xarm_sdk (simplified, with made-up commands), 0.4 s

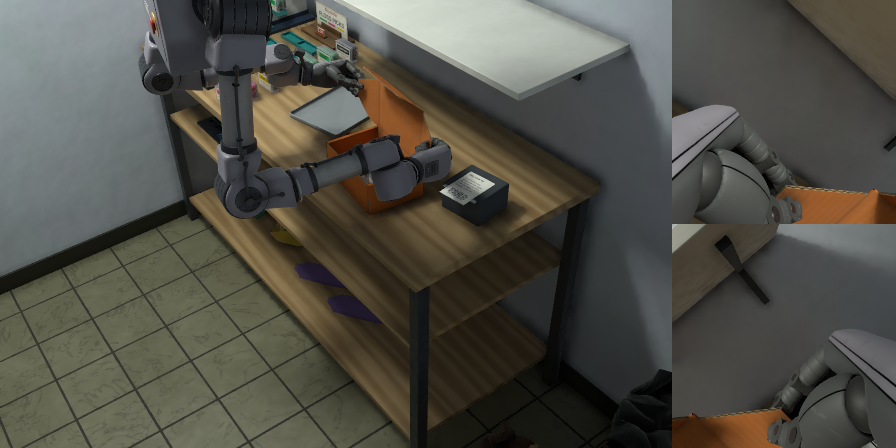R 462 -147 194, 33 91 -26, 94 -34 0, 0, tips 14 41 123, 21 53 126, 5 53 125, -11 54 122, -28 49 109. L 430 187 194, 50 -83 -26, -86 -51 0, 0, tips 15 -39 123, 21 -51 126, 5 -52 125, -11 -52 121, -28 -48 109. Base. Camera -238 -1514 1205, 25 74 -63, 93 -36 -6
right.set_servo_cartesian([462.3, -147.1, 193.6, 180.0, -74.8, 70.0])
right.set_gripper_position(0)
right.move_thumb(14.4, 41.3, 123.5)
right.move_index(20.9, 52.5, 125.8)
right.move_middle(5.0, 53.2, 125.5)
right.move_ring(-11.3, 53.8, 122.4)
right.move_little(-28.4, 48.5, 109.3)
left.set_servo_cartesian([430.3, 187.4, 193.8, -179.6, -75.0, -59.5])
left.set_gripper_position(0)
left.move_thumb(15.1, -39.4, 123.4)
left.move_index(20.7, -50.7, 125.5)
left.move_middle(5.0, -51.5, 124.7)
left.move_ring(-11.2, -52.2, 121.1)
left.move_little(-28.4, -48.4, 109.4)
base.move(0.0, 0.0, 0.0)

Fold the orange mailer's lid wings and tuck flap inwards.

right.set_servo_cartesian([437.2, -132.9, 195.8, 180.4, -75.2, 59.6])
right.move_thumb(20.8, 76.5, 103.2)
right.move_index(18.8, 30.2, 114.8)
right.move_middle(5.0, 42.2, 120.2)
right.move_ring(-10.3, 46.7, 119.3)
right.move_little(-28.6, 48.4, 109.3)
left.set_servo_cartesian([403.6, 160.8, 195.7, -179.4, -74.8, -49.8])
left.move_thumb(21.3, -72.9, 105.4)
left.move_index(18.7, -26.7, 112.5)
left.move_middle(5.0, -43.4, 120.6)
left.move_ring(-11.2, -49.2, 120.1)
left.move_little(-28.6, -48.3, 109.4)
base.move(-0.1, 0.0, 0.0)
